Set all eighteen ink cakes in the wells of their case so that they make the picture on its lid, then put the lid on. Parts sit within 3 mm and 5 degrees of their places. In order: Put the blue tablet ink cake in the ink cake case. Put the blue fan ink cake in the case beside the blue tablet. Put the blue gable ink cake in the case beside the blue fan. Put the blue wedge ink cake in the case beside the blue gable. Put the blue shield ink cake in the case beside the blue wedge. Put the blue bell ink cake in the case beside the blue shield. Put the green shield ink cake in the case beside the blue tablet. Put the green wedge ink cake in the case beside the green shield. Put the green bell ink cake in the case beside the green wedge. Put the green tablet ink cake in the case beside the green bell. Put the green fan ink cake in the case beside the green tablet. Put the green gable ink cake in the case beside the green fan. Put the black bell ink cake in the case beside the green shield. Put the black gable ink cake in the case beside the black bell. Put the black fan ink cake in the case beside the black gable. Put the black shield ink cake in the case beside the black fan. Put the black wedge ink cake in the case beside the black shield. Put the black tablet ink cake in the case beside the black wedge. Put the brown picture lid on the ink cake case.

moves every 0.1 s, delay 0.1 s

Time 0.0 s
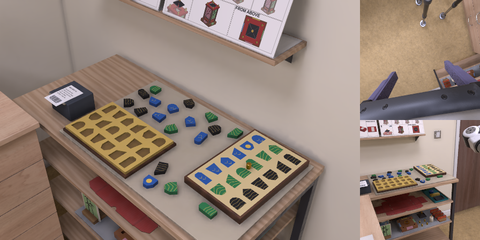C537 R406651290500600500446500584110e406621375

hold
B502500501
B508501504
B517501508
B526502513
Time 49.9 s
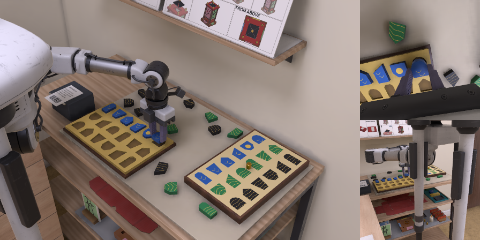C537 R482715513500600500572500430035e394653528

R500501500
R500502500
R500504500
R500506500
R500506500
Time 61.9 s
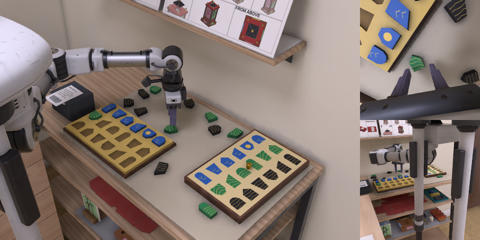C537 R496716537499600500485500599044e407658528

R566502490501475500500
R566502490501475499500e566497481
R565502490501476499500e565496475
R559502492501478499500e561498471
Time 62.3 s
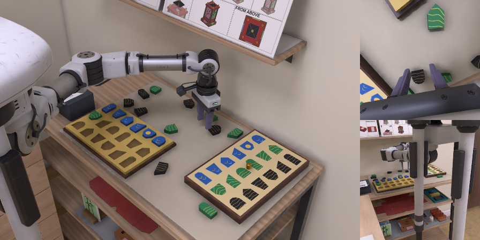C537 R520716533499600500455499589044e435658523

R551503493500481499500e553497470
R537503496501486499500e539497475
R523503498501491499500
R510502500
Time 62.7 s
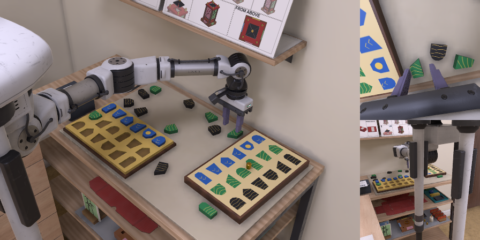C537 R545717529499600500429499571044e457657511

hold
hold
hold
R500507500
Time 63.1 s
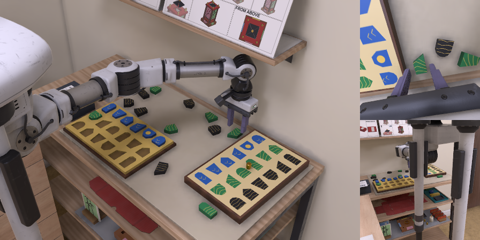C537 R547718529500600500427499568044e460657509

R500513501
R500515501
R500511501
R500507499
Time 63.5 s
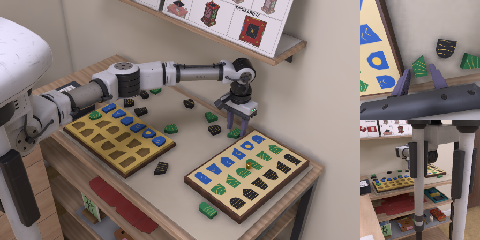C537 R547722530500600500427499568044e460659508

hold
hold
hold
R500500501500500499479
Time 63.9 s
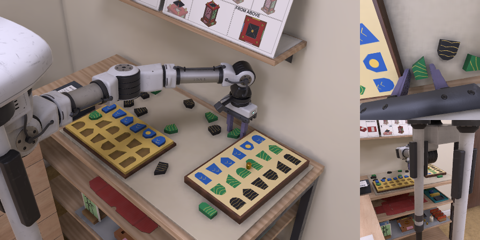C537 R547724529500600501427499568044e460660508

hold
R500500500
hold
hold
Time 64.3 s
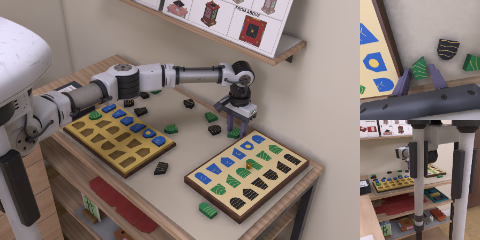C537 R547724530501600501427500568036e459660508

hold
R500498500
R500492500500500500493
R499485500500501500504
R493485501500505500500
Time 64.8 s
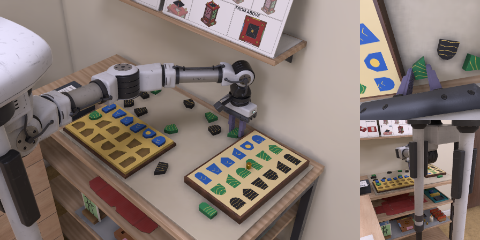C537 R547723530501600501427500568029e459660509

R486489502500511501500
R473493503500521501500e471496520
R460494503499531500500e458498527
R448495505499541500500e445499530
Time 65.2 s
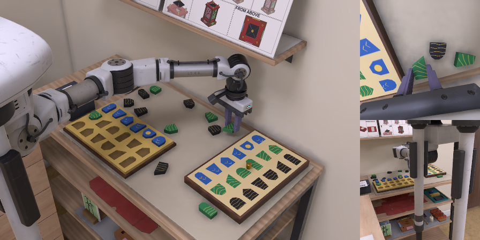C537 R542718530500600501439499579029e453658513

R441495505500547500500e440499528
R438496505500549501500e437498523
R438495504500549501500e439499517
R438495504499549501500e439499512
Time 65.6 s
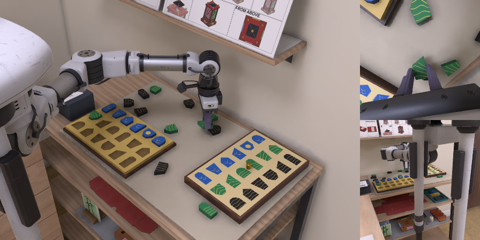C537 R519716532501600501497499600029e429657525

R438496505499550501500e438498508
R438497506500550501500e438497504
R438497505500550500500e439495500
R438498505500550500500e441494496
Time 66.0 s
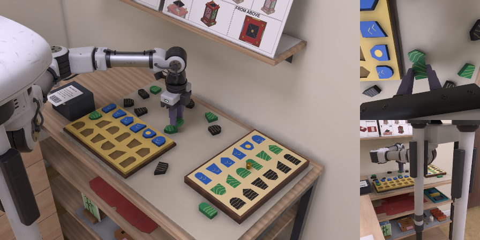C537 R494714533501600501562499578029e404656528

R438499505500549501500
R438500505500549501500
R438501505499550501500e443497483
R439502505499550500500e444494479
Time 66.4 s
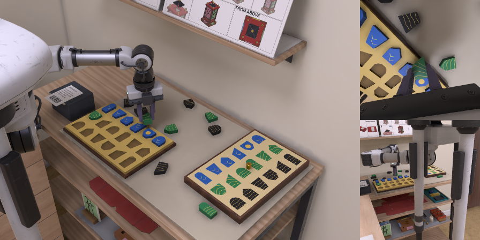C537 R468713535500600501598499520029e379655525

R440501505500548500500
R445501505500544500500
R452501504500539501500
R466504503500528501500
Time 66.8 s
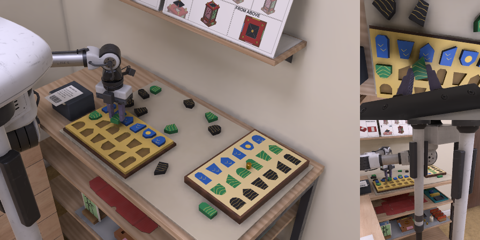C537 R444714537501600500589499454029e356653515

R479505502500517500500
R491504501500508500500
hold
R500500500
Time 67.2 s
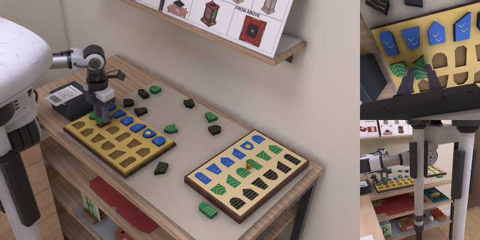C537 R434716538500600500572500431029e348654509

hold
R500500500
R499502500
R499504500
R499505500500501500500
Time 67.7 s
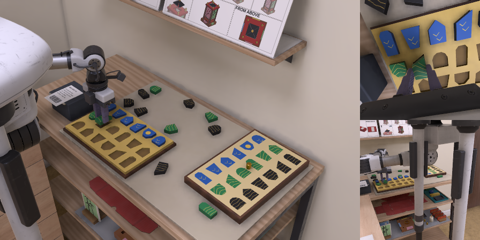C537 R433716538500600500572500431029e348654509

R500506500e500500500
R500506500e500500500
R500505500
R500505500
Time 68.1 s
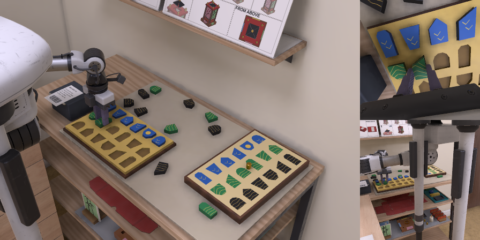C537 R433718538500600500571500430029e348654509

R500505500
hold
hold
hold
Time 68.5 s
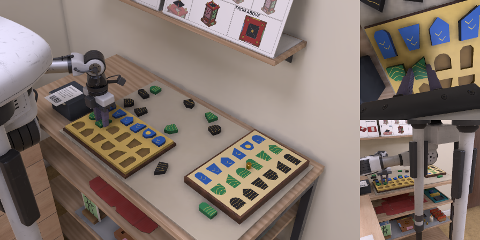C537 R433720538500600500571500430029e348655509

R500500500500500500514
R500500500500500500512
hold
hold
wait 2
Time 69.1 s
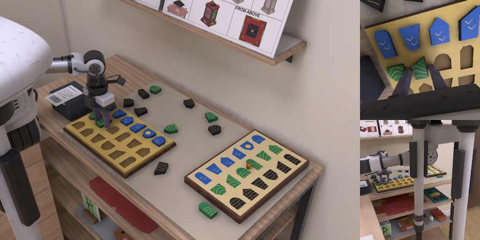C537 R433720538500600500571500430041e348655509

R500496500
R500489500
R500487500
R500492500
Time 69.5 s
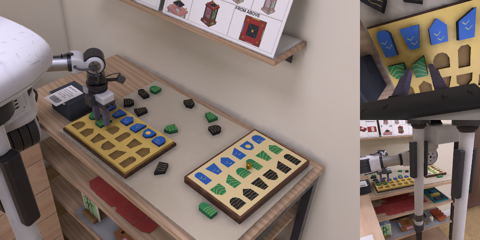C537 R433717538500600500571500430041e348654509

hold
hold
R504499505500495500509
R510498513500489500500
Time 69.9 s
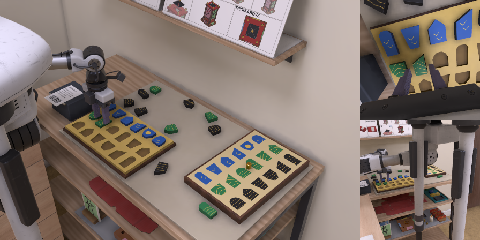C537 R433716538500600500572500430041e348654509

R519498525500479500500e523499516
R528498537500470500500e534500522
R536499547500462500500e543501525
R540500553500457500500e549500525
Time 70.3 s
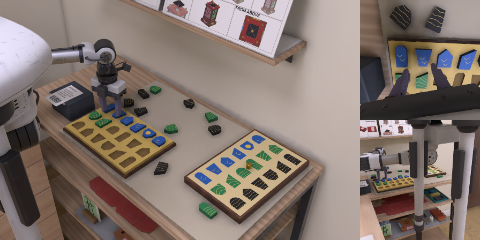C537 R442715549500600500591500458050e356654515

R542500556501454500500e556499524
R543501557501453500500e559502520
R543501557501454500500e563501516
R542504556501455500500e567502511
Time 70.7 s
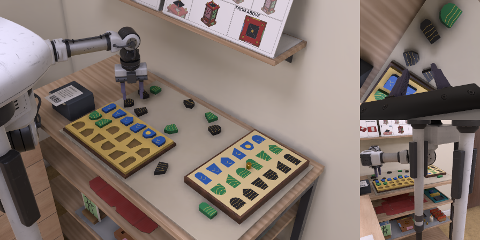C537 R459715572500600499598500521050e379654525

R539505551501458500500e568502506
R533505544501463500500e566502501
R524505532501474500500e552500497
R515504521502484500500e536499497
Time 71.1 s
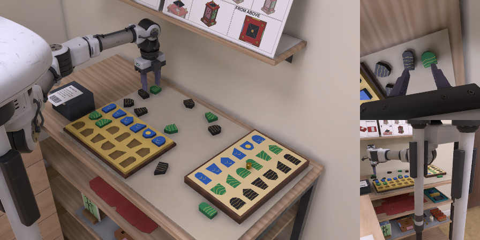C537 R473717592500600499571501570050e407655528

R506502511502492500500e518501499
hold
R500501500
hold
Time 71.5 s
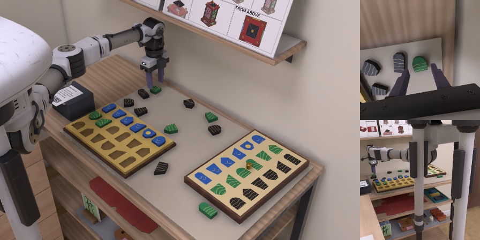C537 R476718596500600500564500577050e417655527

R500500500
R500501501
R500506501500499500500
R500513500500498500500
R500515500
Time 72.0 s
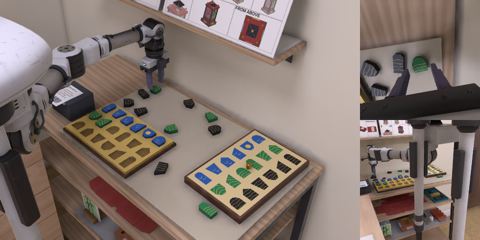C537 R476719596500600500564499577050e417655527

R500512500
R500506500
R500502500
hold
